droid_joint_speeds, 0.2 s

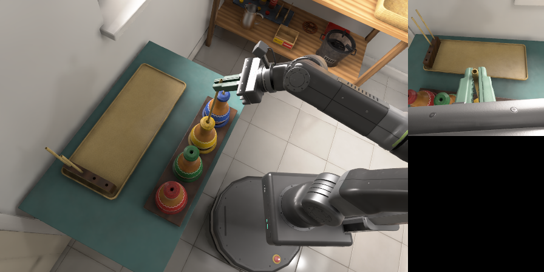R joints 39 -2 100 33 37 137, 417 -263 421, 77 -20 -61, -25 -97 0, 6. Torso joints 483. Base. Camera 524 130 991, -11 -39 -91, -99 -1 13

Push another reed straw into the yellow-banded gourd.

[-0.01, 0.03, 0.05, 0.05, -0.07, -0.07, 0.96, 0.000, 0.000, 0.000, 0.00]
